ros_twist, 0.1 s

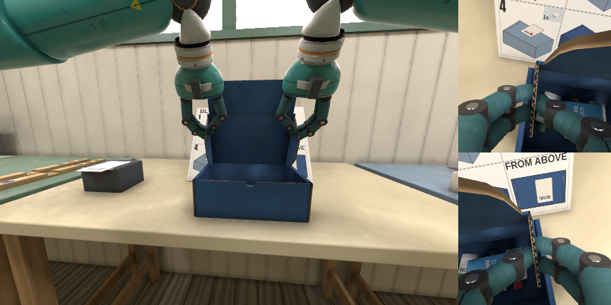R 569 -109 986, 60 -4 -80, -12 -99 -4, 0, tips 0 -7 145, 12 6 146, -12 8 146. L 570 98 986, 60 3 -80, 10 -99 3, 0, tips 0 6 145, 12 -7 146, -12 -8 146. Base. Camera 191 9 998, 98 9 -17, 9 -100 0

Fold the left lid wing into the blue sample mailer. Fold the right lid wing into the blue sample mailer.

right_twist: {linear: {x: -0.063, y: -0.003, z: -0.076}, angular: {x: -0.04, y: -0.71, z: 0.06}}
right_gripper: {position: 0.000}
right_thumb: {thumb_x: 0.000, thumb_y: 0.000, thumb_z: 0.000}
right_index: {index_x: 0.000, index_y: 0.000, index_z: 0.000}
right_middle: {middle_x: 0.000, middle_y: 0.000, middle_z: 0.000}
left_twist: {linear: {x: -0.061, y: 0.007, z: -0.080}, angular: {x: 0.07, y: -0.70, z: -0.05}}
left_gripper: {position: 0.000}
left_thumb: {thumb_x: 0.000, thumb_y: 0.000, thumb_z: 0.000}
left_index: {index_x: 0.000, index_y: 0.000, index_z: 0.000}
left_middle: {middle_x: 0.000, middle_y: 0.000, middle_z: 0.000}
cmd_vel: {linear: {x: 0.000, y: 0.000}, angular: {z: 0.00}}
